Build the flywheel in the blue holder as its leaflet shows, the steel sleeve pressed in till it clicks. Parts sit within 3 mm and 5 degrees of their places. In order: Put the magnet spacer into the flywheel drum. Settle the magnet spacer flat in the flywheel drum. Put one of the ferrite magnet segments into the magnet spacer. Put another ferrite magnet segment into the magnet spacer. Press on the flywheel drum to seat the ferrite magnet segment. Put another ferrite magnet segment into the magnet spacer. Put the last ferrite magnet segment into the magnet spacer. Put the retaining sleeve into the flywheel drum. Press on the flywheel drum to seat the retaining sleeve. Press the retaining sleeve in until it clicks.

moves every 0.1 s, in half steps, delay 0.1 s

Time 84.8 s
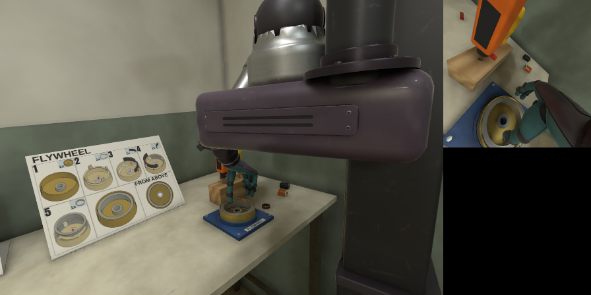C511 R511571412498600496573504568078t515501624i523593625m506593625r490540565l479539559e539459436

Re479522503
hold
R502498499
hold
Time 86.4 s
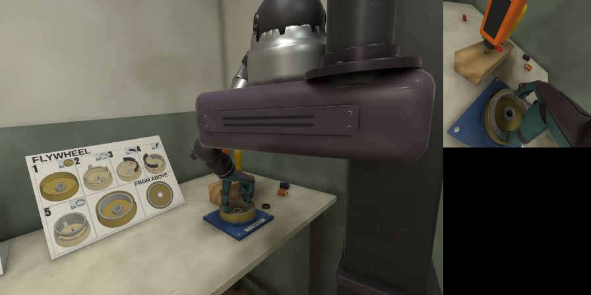C511 R509576410500600500573499568078t515499624i524593625m506592624r490540566l479539560e534466437

R499526498t500502501
R499528498
R499530498t500503501m501501502
hold
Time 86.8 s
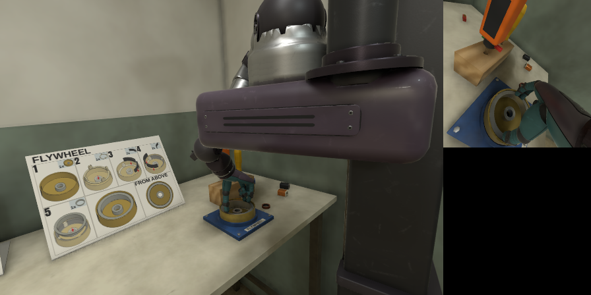C511 R509576410500600501573500568078t515499624i524593625m506592624r490540566l479539560e534466437

hold
R499514498t500500501i500504500m501505502
R499494498m501506503e507498501
R500458500t500499500i500504500m501506503
R500420500t500498500i500501500m501506502
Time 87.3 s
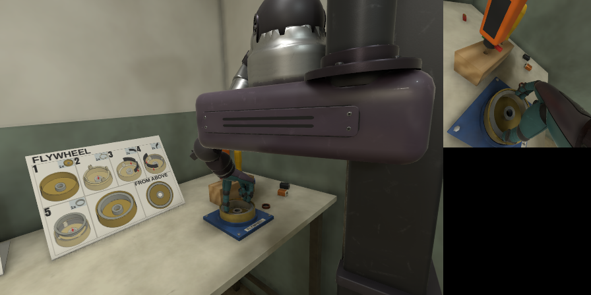C511 R509575410500600500573500568081t515500625i524596625m507595626r490540566l479539560e534466437

R502388499500500500500t500498499i500499500m500500499e531404490
R505382496i500499500m499498498e535398484
R507400492e534414482
R510426489e526436484
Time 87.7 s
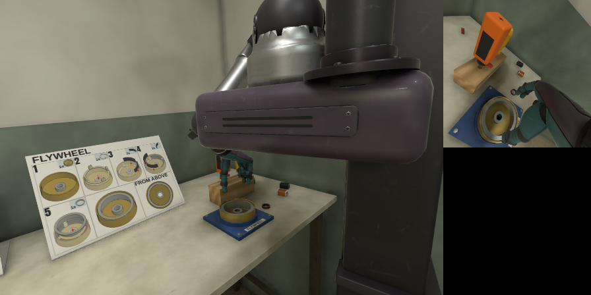C511 R510555410500600500573500568083t515498624i524596625m506596625r490540566l479539560e540448435

R508460490
hold
hold
hold
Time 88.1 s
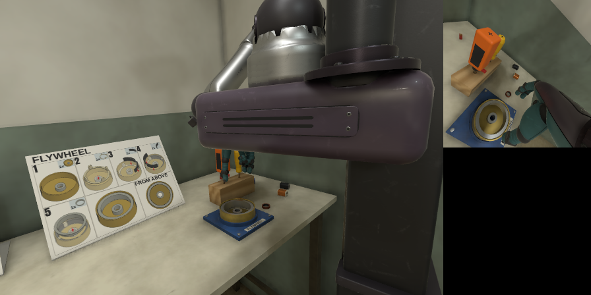C511 R511550408500600500573500568083t515498624i524596625m506596625r490540566l479539560e542444434

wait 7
R502498499
hold
hold
hold
hold
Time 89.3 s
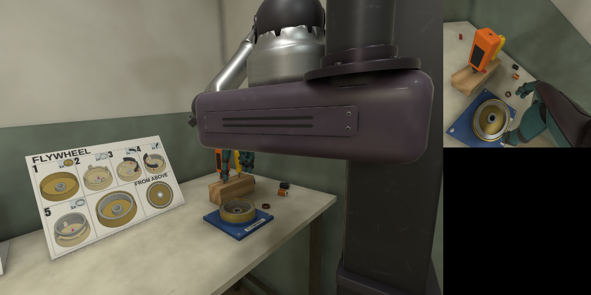C511 R511550409500600500573500568083t515498624i524596625m506596625r490540566l479539560e542444433

hold
hold
hold
hold
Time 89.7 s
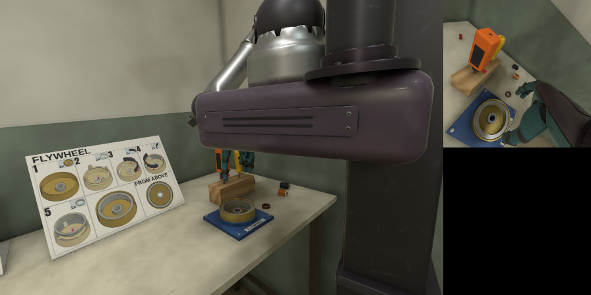C511 R511550409500600500573500568083t515498624i524596625m506596625r490540566l479539560e542444433

done
